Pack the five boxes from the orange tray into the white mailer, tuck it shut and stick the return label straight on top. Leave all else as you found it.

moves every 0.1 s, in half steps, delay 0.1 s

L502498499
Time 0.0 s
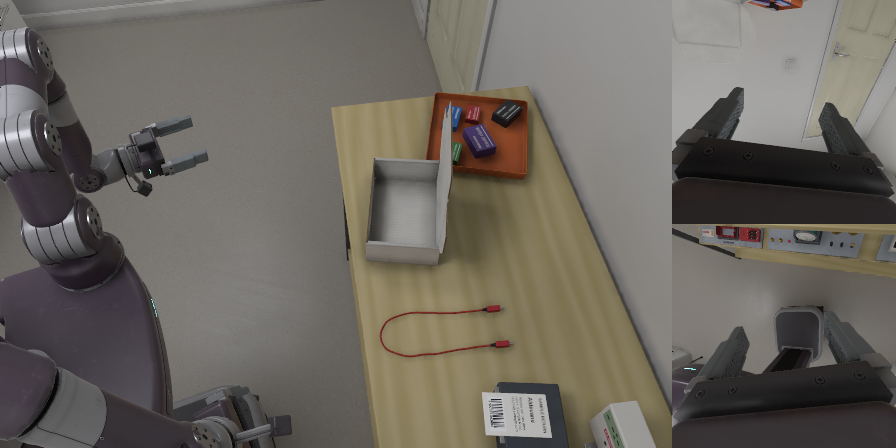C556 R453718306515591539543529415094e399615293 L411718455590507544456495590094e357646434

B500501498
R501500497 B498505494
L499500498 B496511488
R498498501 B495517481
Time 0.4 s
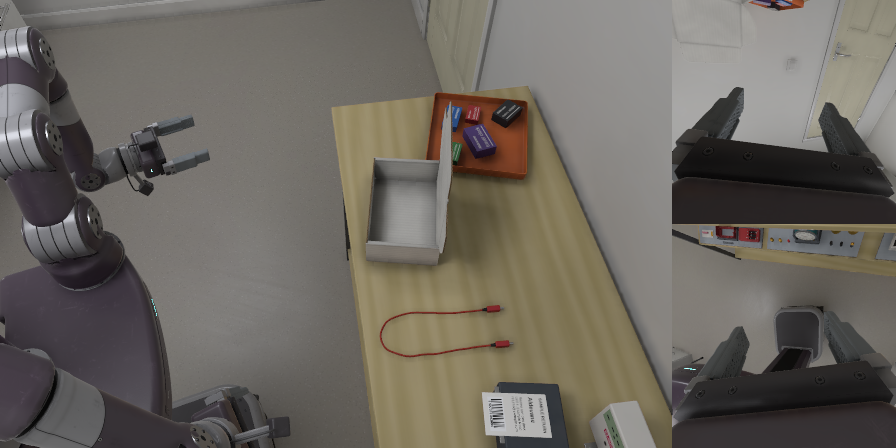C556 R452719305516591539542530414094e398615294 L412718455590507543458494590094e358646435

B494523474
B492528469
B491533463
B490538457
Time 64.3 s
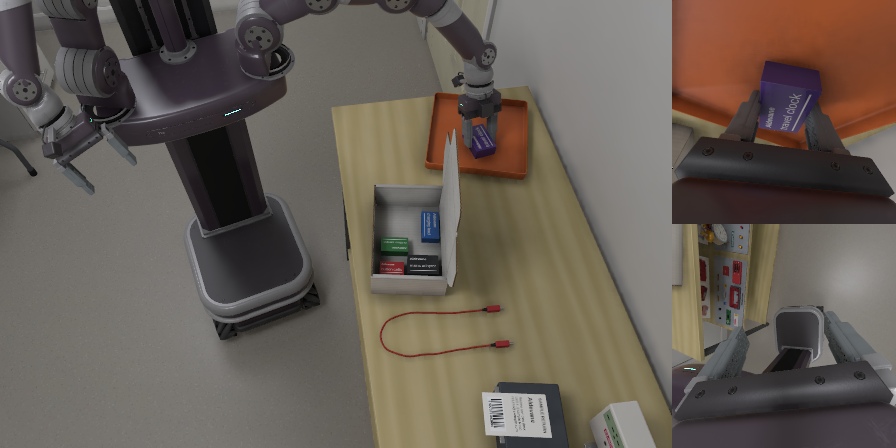C556 R369718431539591486416529455094e355614484 L572775498510593465596500528054e517674517

hold
L497498499500500500495
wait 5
L497498499
hold
hold
L497460499
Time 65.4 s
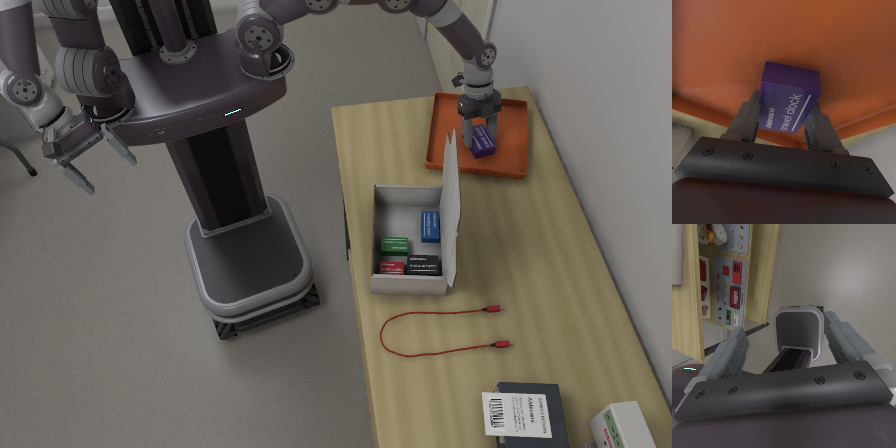C556 R369718431539591486416529455094e355614484 L572775498510593465596500528053e517674517

L497422499
L491404496500496500500
L478408489501492502500
L458424475502482504500
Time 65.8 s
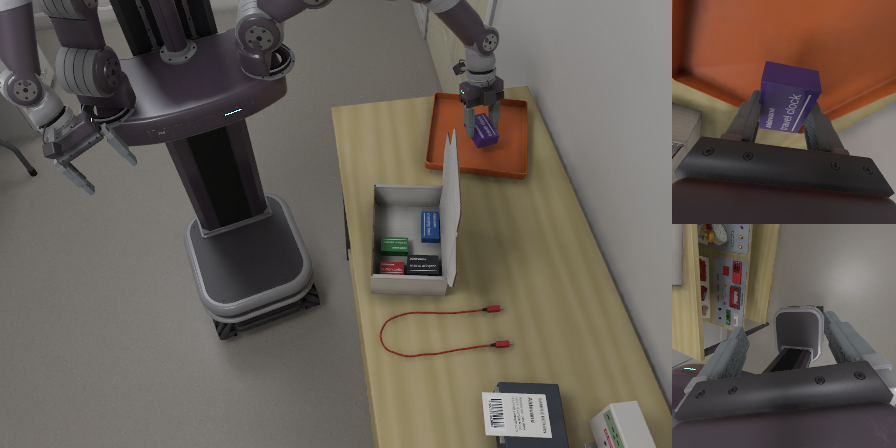C556 R369718431539591486416529455094e355614484 L572762497511593466596500529053e513664517

L437442465502472504500
L436466472504474503500
L441482481504478503500
L448492486503480505500
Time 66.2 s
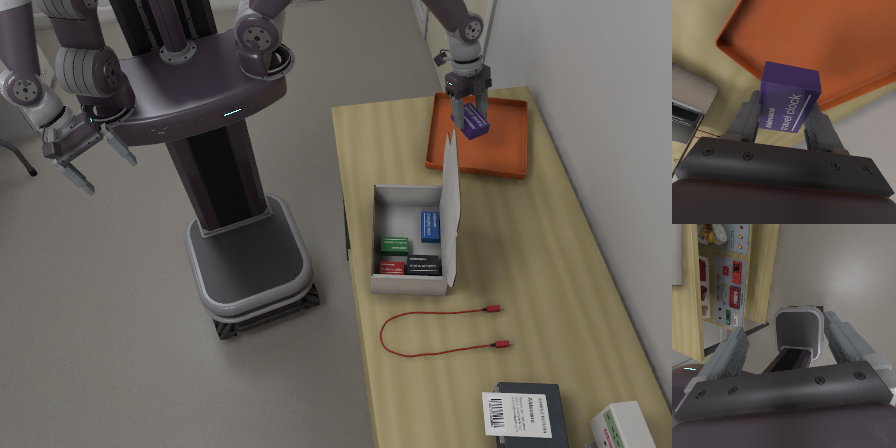C556 R369718431539591486416529455094e355614484 L559750491516594470588500547053e501646512

L449492488503480505500
L448494491505480504500
L444496493505480504500
L444496493505482504500
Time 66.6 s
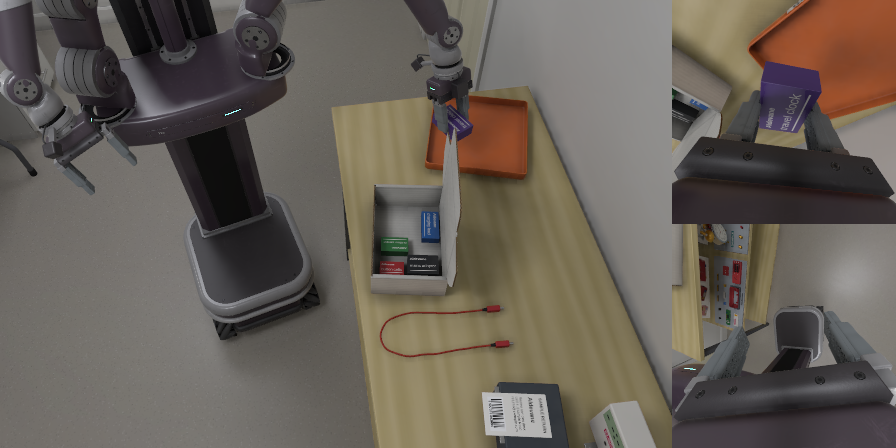C556 R369718431539591486416529455094e355614484 L550749489517595475581501559053e496641509

L443496494505480504500
L423498490504474507500
L405498486506470511500
L406500475507468510500
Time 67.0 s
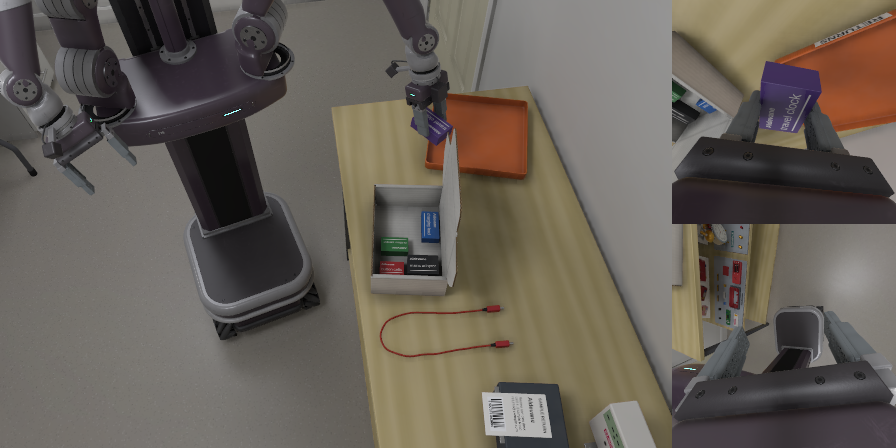C556 R369718431539591486416529455094e355614484 L536749487517597481570502572053e489636506

L415502463506470508500
L443502455506476503500
L465502450504480500500
L476504445504480498500
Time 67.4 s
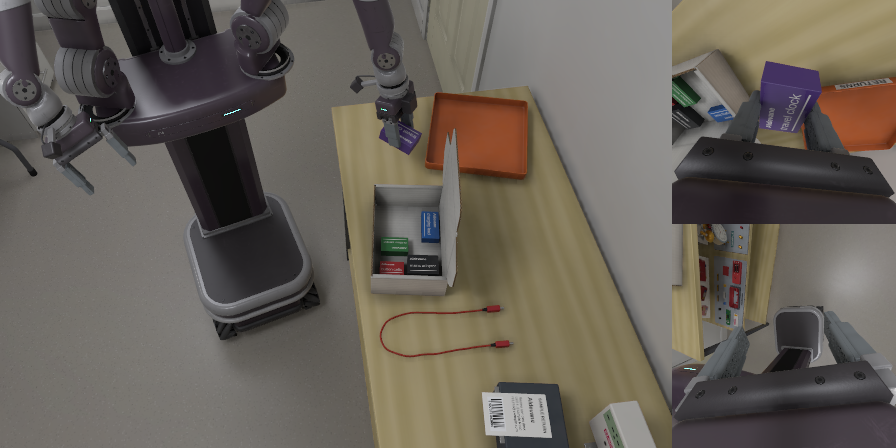C556 R369718431539591486416529455094e355614484 L519749480516598490552500585053e484630498

L484504425502476495500
L492504407500470491500
L499506397497466486500
L503506397493466486500
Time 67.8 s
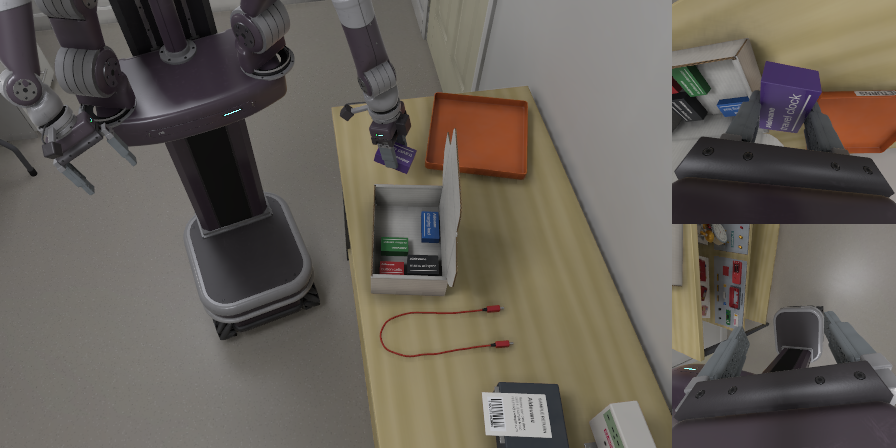C556 R369718431539591486416529455094e355614484 L516751465521598496536496593053e478634487

L505504414491472487500
L504502435490478489500
L504500446491480491500
L505500453494482492500
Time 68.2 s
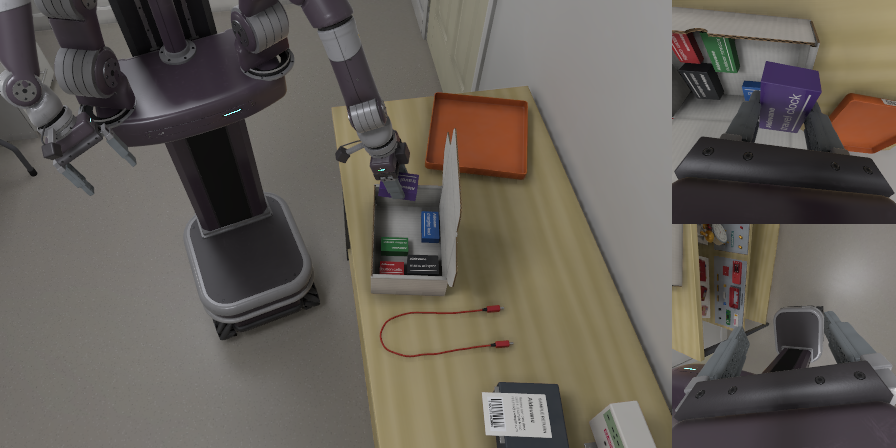C556 R369718430539591486416529455094e355614484 L518752446532595498516497599053e474641478

L502500470495488496500
hold
hold
L499498503
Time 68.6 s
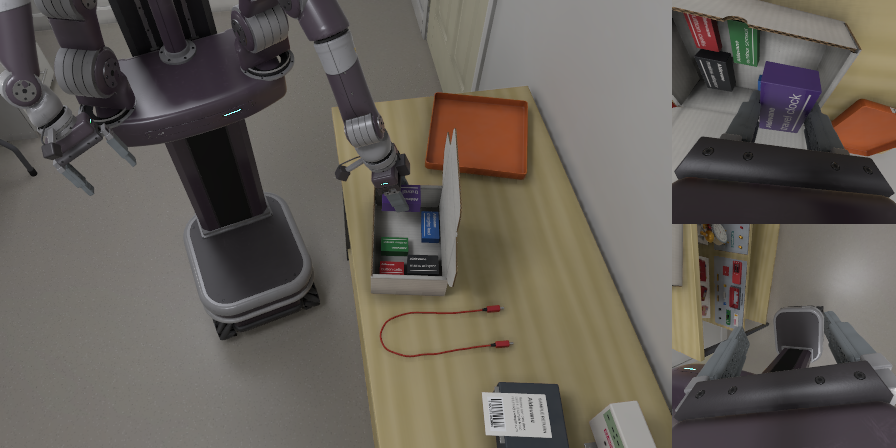C556 R369718430539591486416529455094e355614484 L518752439536593498506500600053e473644474

L498500501
L498522501
L498548501
L498560501
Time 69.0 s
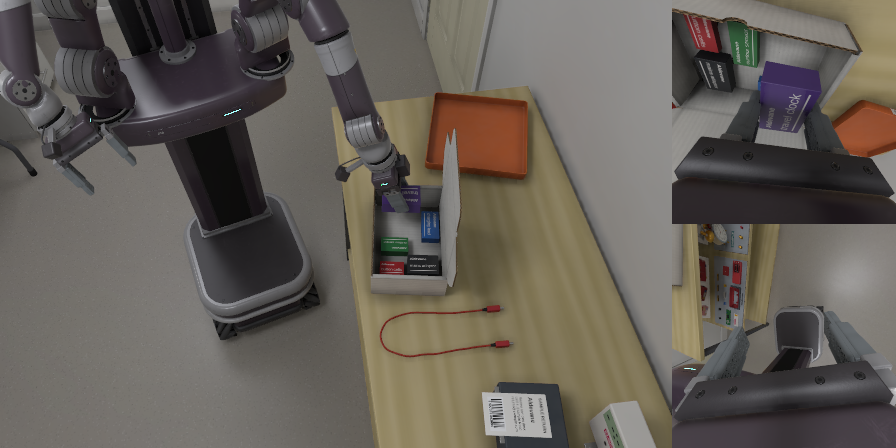C556 R369718431539591486416529455094e355614484 L518754439535594498506500600053e473646473

L498562501
L499560503
L499556503
L497540504
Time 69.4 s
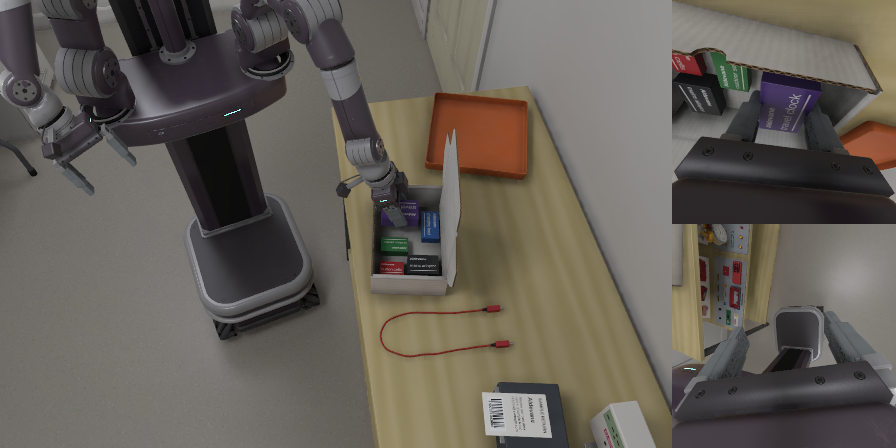C556 R369718430539591486416529455094e355614484 L518768439535594498506500600053e476657470

L496528502
L498512501
hold
hold
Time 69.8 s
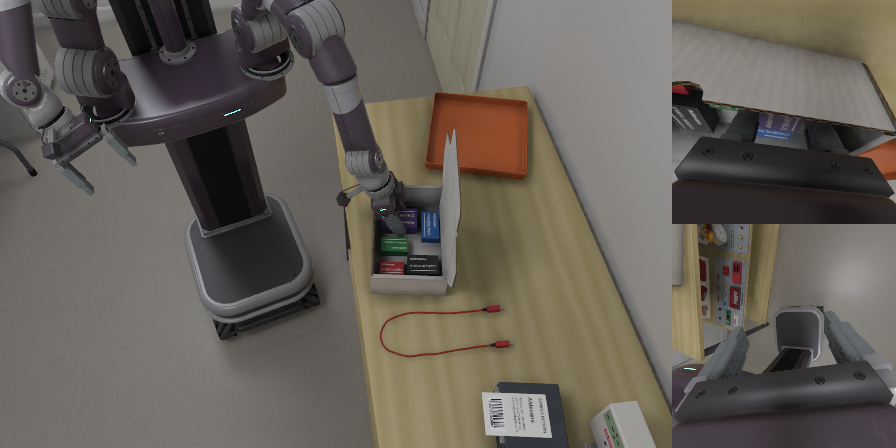C556 R369718430539591486416529455094e355614484 L518775439536593498506500600053e477663469

hold
hold
R499500498495486507500 L498500501500500500510
R499502494491474514500 L498492501500500500508
R500502491489468517500 L500452500
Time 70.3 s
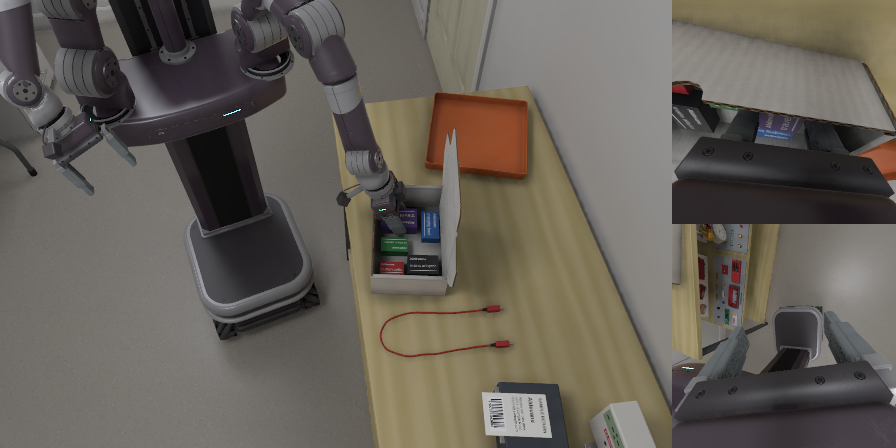C556 R369719430538591486417527451094e355614484 L518775439536593498506500600060e477663469

R500502491489468517500 L500410500
R498502492488470515500 L499392503
R498502492488470515500 L499394503500502500500
R500502491489468517500 L496428502499510507500
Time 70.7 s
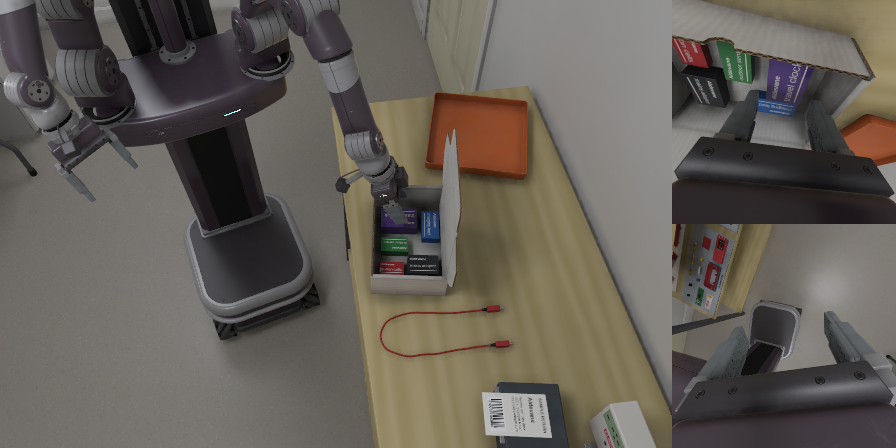C556 R369719428529595486429512431094e354614483 L518760439536593497507500600061e474650472

R501502488489468517500 L493464499497520513504
R501502488488468515500 L492482497495526512500
R501502488488468515500 L492482497493528508500
R501502488488468515500 L490480498491528505500
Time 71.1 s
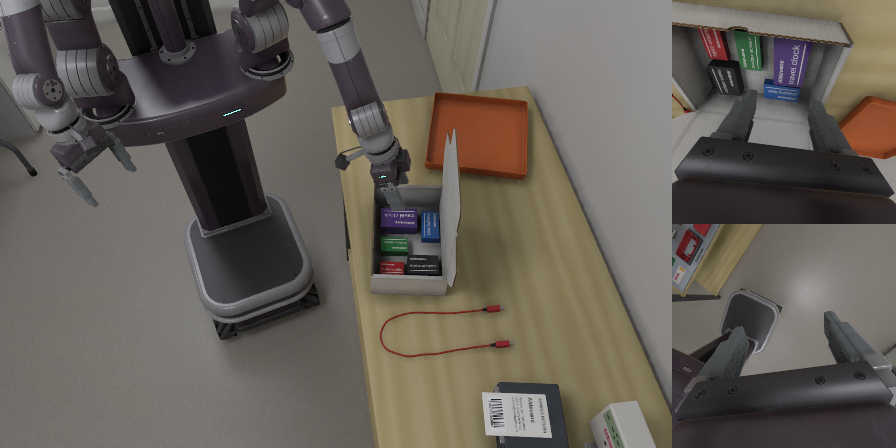C556 R369720425520597484450496413094e354614482 L517749438528595489522504597065e474639478

R501502488487470514500 L490482498492528502504
R501502488487470514500 L491482500493530495500
R500500487487468514500 L491480500492534488503
R500500487487468514500 L491480500493532486500
